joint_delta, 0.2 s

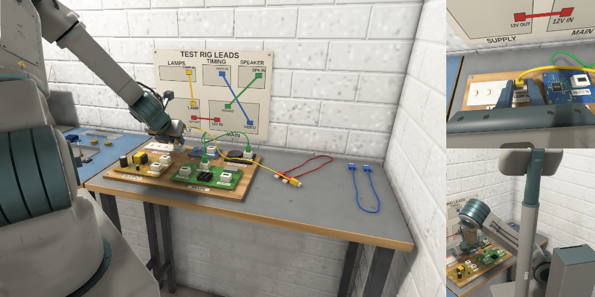R joints -82 47 -48 124 -31 -30 -121, 498 360 852, 61 38 -70, 53 -85 0, 26. Torso joints 479. Base. Camera 50 -413 1204, 59 70 -40, 76 -65 -1

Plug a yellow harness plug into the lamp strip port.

R498498499502501500499500 B500500500
